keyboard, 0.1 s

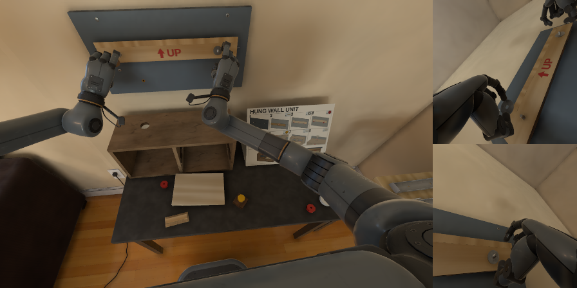R 15 296 619, -10 0 100, 50 -87 5, 26, tips 18 17 108, 27 75 109, 6 44 74, -13 40 67. L -330 281 561, -11 0 99, -50 87 -5, 13, tips 17 -25 108, 26 -66 110, 6 -44 68, -13 -41 61. Base. Head -9 52. Camera 809, 0 78 62, 100 0 0

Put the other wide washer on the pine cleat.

R> x1 L> a1 f2 w10 e1 x13
